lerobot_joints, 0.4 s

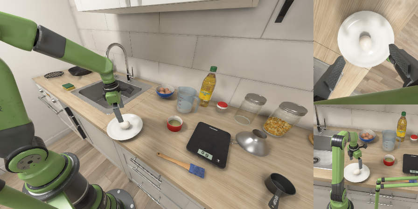R joints 4 9 117 -19 59 26, 326 -36 1030, 6 -6 -100, -69 -73 0, 104. Camera 72 -431 1401, 66 45 -60, 56 -83 0
{"j1.pos": 4.2, "j2.pos": 8.8, "j3.pos": 117.2, "j4.pos": -19.4, "j5.pos": 58.5, "j6.pos": 26.0, "grip.pos": 100}

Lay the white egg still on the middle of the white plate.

{"j1.pos": 4.0, "j2.pos": 7.6, "j3.pos": 115.5, "j4.pos": -20.4, "j5.pos": 62.2, "j6.pos": 24.8, "grip.pos": 100}
